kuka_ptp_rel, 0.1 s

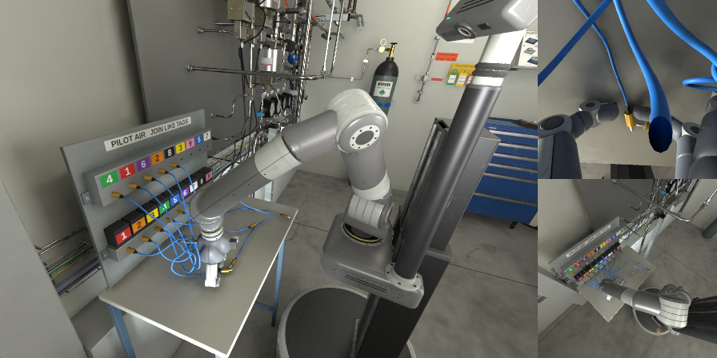R joints -76 35 -43 110 -144 -58 -71, 445 298 737, 2 -15 -99, 35 -93 14, 18, tips 0 -24 158, 30 121 160, 0 18 160, -30 124 157. Torso joints 561. Camera 97 750 1353, 36 -82 -45, -90 -43 6

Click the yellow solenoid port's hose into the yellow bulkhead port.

PTP_REL {A1 0.05, A2 0.16, A3 0.08, A4 0.06, A5 0.07, A6 0.24, A7 -0.15}
GRIP(10.7)
SET_thumb({thumb_x 0.0, thumb_y 1.8, thumb_z -0.2})
SET_middle({middle_x 0.0, middle_y -1.4, middle_z 0.0})
SET_torso({t1 1.8})
